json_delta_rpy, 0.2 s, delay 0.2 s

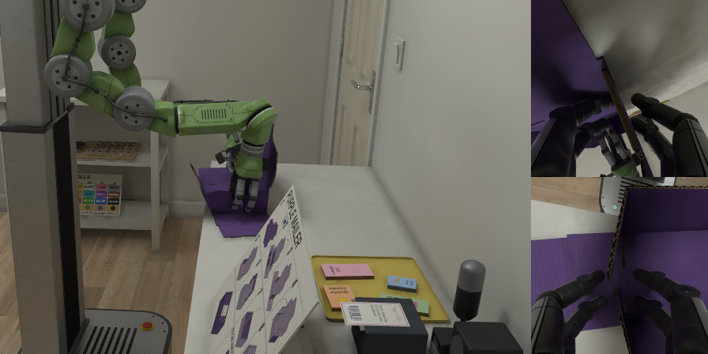R 442 -116 38, -16 9 -98, -19 97 12, 33, tips 19 -25 146, 18 24 147, -18 25 146, -18 -24 146. L 459 122 29, 30 -76 -57, 93 10 35, 14, tips 18 21 146, 18 -9 142, -18 -21 146, -18 23 149. Base. Camera 473 -1681 689, 2 94 -34, 100 0 5

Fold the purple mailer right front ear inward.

{"right": {"position": {"x": -0.3, "y": 0.5, "z": 0.4}, "grip": 0.20, "thumb": {"thumb_x": 0.0, "thumb_y": 4.2, "thumb_z": -0.1}, "index": {"index_x": 0.0, "index_y": -4.3, "index_z": 0.0}, "middle": {"middle_x": 0.0, "middle_y": -4.2, "middle_z": 0.0}, "ring": {"ring_x": 0.0, "ring_y": 3.3, "ring_z": 0.0}}, "left": {"position": {"x": -0.1, "y": -0.1, "z": -0.5}, "grip": 0.15, "thumb": {"thumb_x": 0.1, "thumb_y": -4.9, "thumb_z": -0.8}, "index": {"index_x": 0.0, "index_y": 29.0, "index_z": -4.3}, "middle": {"middle_x": 0.0, "middle_y": 8.9, "middle_z": -2.7}, "ring": {"ring_x": 0.0, "ring_y": -7.1, "ring_z": -2.6}}}
